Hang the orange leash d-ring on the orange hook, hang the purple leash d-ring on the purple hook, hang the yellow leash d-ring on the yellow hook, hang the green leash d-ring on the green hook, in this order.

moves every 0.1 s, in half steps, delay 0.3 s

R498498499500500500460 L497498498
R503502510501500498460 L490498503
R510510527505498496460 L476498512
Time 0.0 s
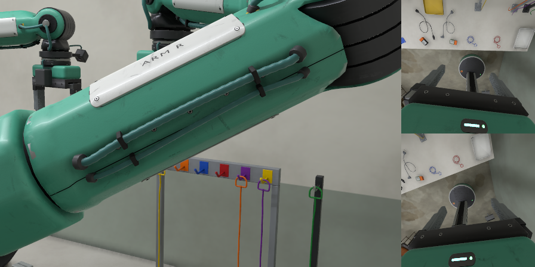C509 R489531433499600500582500443110e532490351 L420541508500600501583501444110e328496510

R519518553512496494472 L462500522
R527526576516496492500e500506542 L452500529
R533532591517496490500e498506550 L455498529
R537536599518496488500e497510555 L465498521
R541536601518496488500e498516558 L476498512
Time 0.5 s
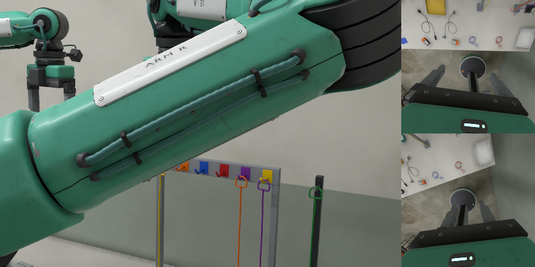C509 R492534442502600505583501445052e533491355 L415541512500600501583501444110e324498510

R543534600521494488500e496518556 L485498507
R542534599521494488500e496520556
R540534598521496488500e493518557 L497498498
R539534600521496488500
R541534601521494488500
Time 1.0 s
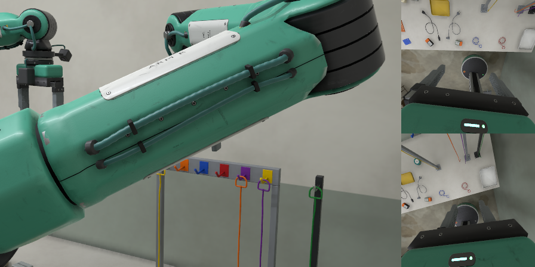C509 R504545472512597523586501449052e532495371 L408541517500600501583501444110e317500509

R541534601521494488500
R541534601521494488500
R541534601521496488500e484532563
R540536598521496488500e482532563
R538538591521494488500e483538557
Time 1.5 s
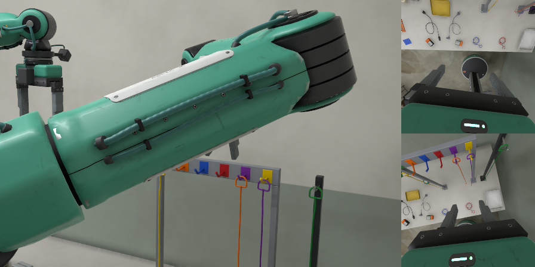C509 R515554499520589540589501454052e530502386 L408541517499600501583501444110e316500509

R535542582520494490500
R526538563516496492500
R518530543512498494500
R513520527508498496500
R506512512505500496500
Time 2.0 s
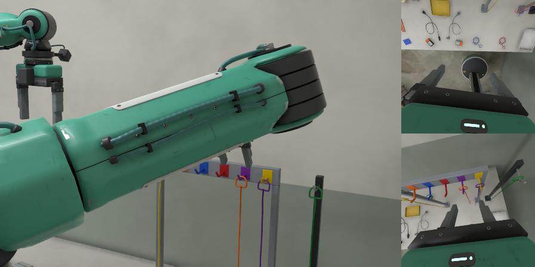C509 R524566523525580555590500457052e526511400 L408541517499600501583501444110e316500509

R502504504504500498500
hold
hold
hold
hold
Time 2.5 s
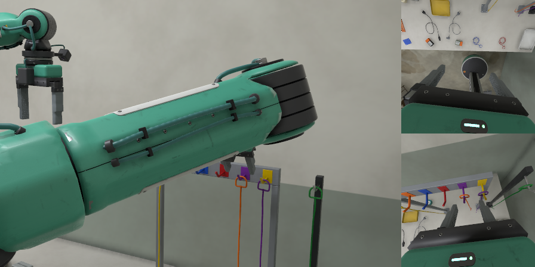C509 R526569527527577558591500458052e525514402 L407541517500600501583501444110e316500509

L501498496
R499498494 L500496493
R500496493
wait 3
R499512514
R501524530
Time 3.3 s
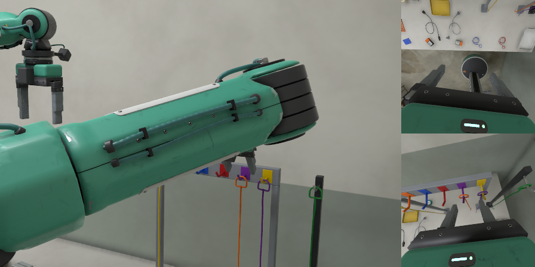C509 R526569527527577558591500458052e525514402 L408540517499600501583501444110e316500509

R504534540
R507536542
R508538533
R509530521
R507518510
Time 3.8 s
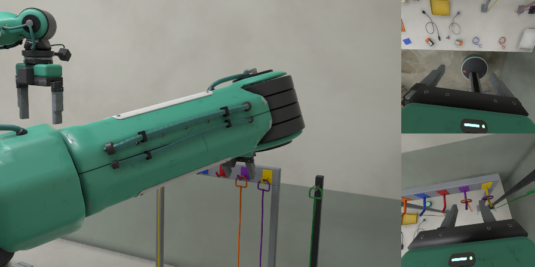C509 R527576535527577558591500458052e521520410 L408540517499600501583501444110e316500509

R505510504
R502502501
hold
R500498497
hold
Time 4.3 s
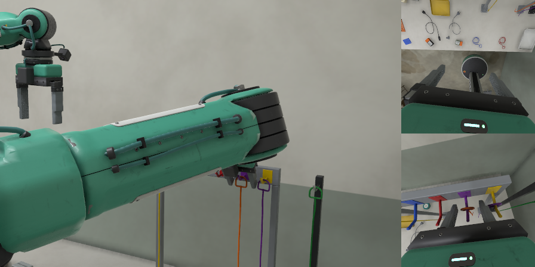C509 R529581539527577558591500458052e518524414 L408540516499600501583501444110e316500509

R501498496500500500476
hold
hold
hold
hold
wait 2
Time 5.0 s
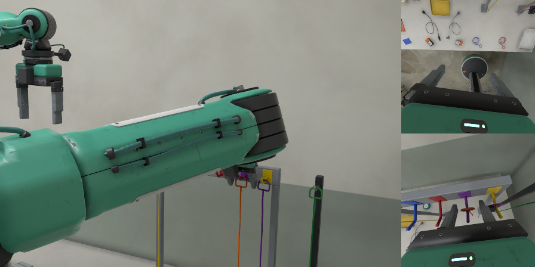C509 R529581540527577558591500458047e518524414 L408540517499600501583501444110e316500509

hold
R499496494501500498494
R494488488
R488478479
R484472471
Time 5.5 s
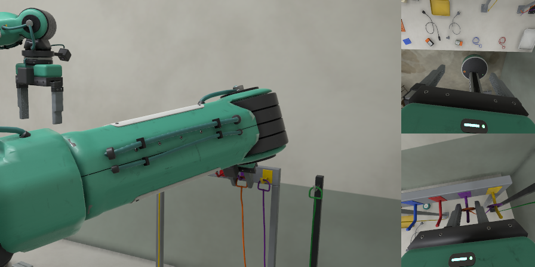C509 R529581539527577558591500458033e518524414 L408540517499600501583501444110e316500509

R483474466
R482478457
R477486454499500502500
R473490463
R465494477e498488499
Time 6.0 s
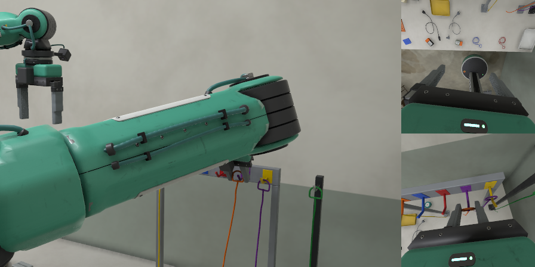C509 R525576532528576559591499458033e522518407 L407540517500600501583501444110e316500509

R448496500e483490520
R433496518e471494536
R416498531e460500552
R406498538e451500558
R402498540
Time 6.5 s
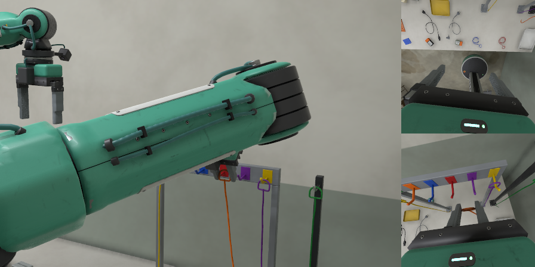C509 R515574528527577558591500458033e523515405 L408540516499600501583501444110e316500509

R406498538
R415498535
R431498531503500500500
R456498530
R480498528
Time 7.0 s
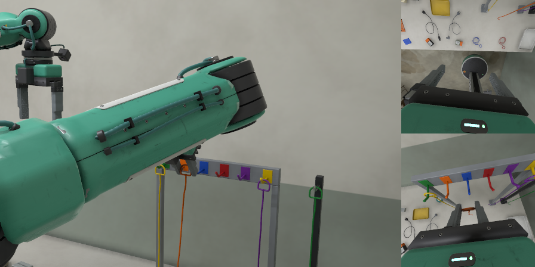C509 R488575540527577558591500458033e508514422 L407540517500600501583501444110e316500509

R496498519
R503498510
R503498502
hold
hold
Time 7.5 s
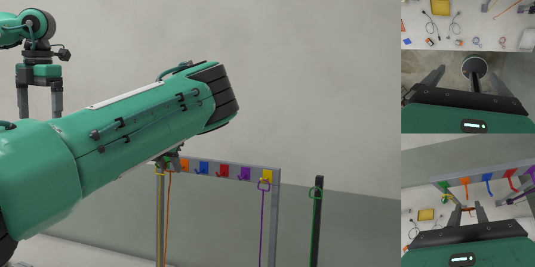C509 R482575547527576558591500458033e501516428 L407540517499600501583501444110e317500509

hold
hold
hold
R509500509
R514504522
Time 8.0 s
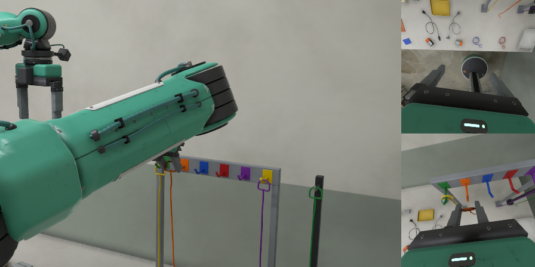C509 R482575548527576559591500458033e501516428 L407540517500600501583501444110e316500509

R513510527
R512514524500500500500
R512516521
R512514518
R513510517
